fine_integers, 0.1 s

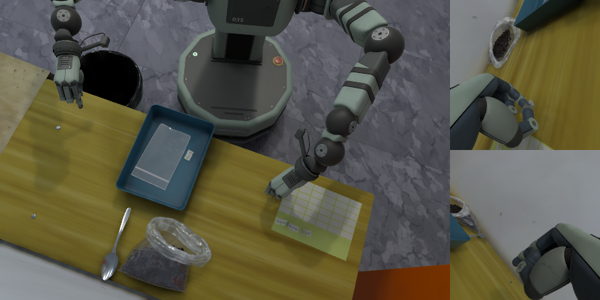R 488 -423 846, 62 13 -78, 78 6 63, 0, tips 18 37 68, 14 40 104, 5 37 62, -8 34 56. L 636 88 725, 4 -5 -100, -60 80 -7, 0, tips 15 -35 90, 16 -45 91, 5 -37 56, -8 -35 50. Camera 890 -102 1715, -34 5 -94, -5 100 7
48759,-42288,84617,17573,19674,7600,0,1758,3723,6753,1449,3983,10448,476,3701,6236,-835,3367,5557,63583,8779,72461,-9901,29554,-955,0,1459,-3460,8989,1572,-4530,9118,527,-3700,5592,-831,-3483,4967

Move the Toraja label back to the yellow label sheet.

48757,-42310,84636,17570,19670,7603,0,1755,3735,6751,1430,3975,10480,477,3701,6227,-849,3351,5585,64548,8872,72695,-12376,28740,-1307,9,1458,-3606,8934,1572,-4400,9061,524,-3709,5594,-833,-3484,5025
